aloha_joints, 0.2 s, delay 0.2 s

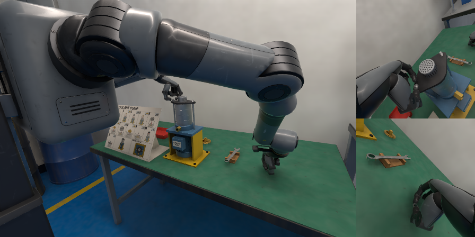R joints 55 61 -94 69 103 -11 -12, 625 -386 9, 0 0 -100, 93 37 0, 1, tips 17 34 107, 25 57 109, 6 45 63, -14 42 56. L joints 49 52 -48 122 43 -80 54, 569 77 311, 1 0 -100, -96 27 -1, 8, tips 17 -29 108, 25 -64 109, 6 -44 75, -13 -40 67. Torso joints 683. Base. Camera -95 -498 456, 74 61 -27, 62 -78 -8
[0.850, 0.907, -0.845, 2.123, 0.747, -1.394, 0.947, 0.09, 0.017, -0.029, 0.108, 0.025, -0.064, 0.109, 0.006, -0.044, 0.075, -0.013, -0.040, 0.067, 0.952, 1.066, -1.636, 1.204, 1.806, -0.193, -0.211, 0.01, 0.017, 0.034, 0.107, 0.025, 0.057, 0.109, 0.006, 0.045, 0.063, -0.014, 0.042, 0.056, 0.683, 0.000, 0.000, 0.000]

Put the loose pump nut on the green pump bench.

[0.841, 0.905, -0.853, 2.119, 0.732, -1.383, 0.947, 0.09, 0.017, -0.028, 0.108, 0.025, -0.064, 0.109, 0.006, -0.043, 0.075, -0.013, -0.040, 0.067, 0.952, 1.065, -1.635, 1.202, 1.807, -0.194, -0.213, 0.00, 0.019, 0.043, 0.104, 0.025, 0.049, 0.104, 0.006, 0.045, 0.063, -0.013, 0.042, 0.056, 0.683, 0.000, 0.000, 0.000]
